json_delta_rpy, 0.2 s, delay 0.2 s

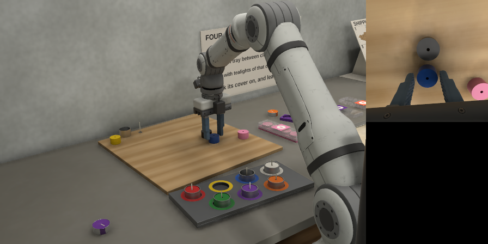R 672 -141 41, 0 0 -100, 0 -100 0, 42. Base. Camera -315 558 529, 81 -48 -35, -53 -84 -6

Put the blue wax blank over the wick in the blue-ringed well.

{"arm": {"position": {"x": 0.1, "y": 0.0, "z": -0.4}, "rotation": {"roll": 0.0, "pitch": 0.0, "yaw": 0.5}, "grip": 0.33}}
